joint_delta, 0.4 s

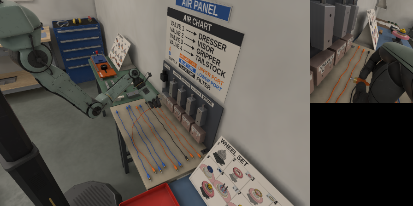R joints -1 21 87 -53 -103 105, 629 -175 128, 27 -29 -92, -40 -90 17, 0, tips 23 42 129, 25 68 130, 8 54 78, -14 51 69. Torso joints 744. Base. Camera -123 -789 889, 61 52 -60, 65 -76 1

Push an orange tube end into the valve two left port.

R507504482504514508500t501504498i501496498m500500500r500501499 B500500500
